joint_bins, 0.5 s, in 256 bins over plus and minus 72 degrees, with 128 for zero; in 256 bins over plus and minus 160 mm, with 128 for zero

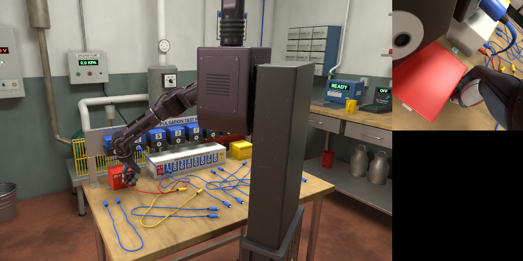R joints 66 4 -113 43 -101 69 -11, 544 -69 860, 28 28 -92, -41 -83 -37, 7, tips 12 26 105, 18 46 107, 4 46 108, -10 42 102, -23 39 92. Torso joints 834. Base. Camera -272 727 1414, 49 -82 -28, -86 -51 0

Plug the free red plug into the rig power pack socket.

129 130 127 133 127 128 132 0 128 128 128 128 128 128 128 128 128 128 128 128 128 128 128 128 128 128 128
